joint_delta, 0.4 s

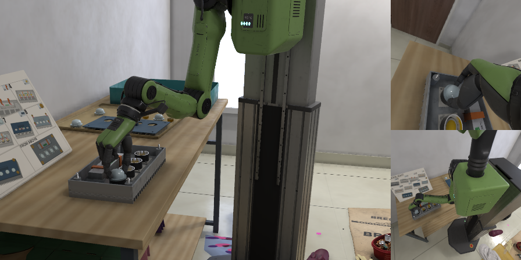R joints 5 4 108 -77 6, 507 -184 59, 0 0 -100, 100 -10 0, 20, tips 15 22 125, 15 70 126, 7 45 63, -10 43 56. Torso joints 760. Base. Camera 1219 506 461, -81 -52 -28, -54 84 2

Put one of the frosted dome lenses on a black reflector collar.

R500500498499500508t500495499i500507500m500499505r500499504 B500500500
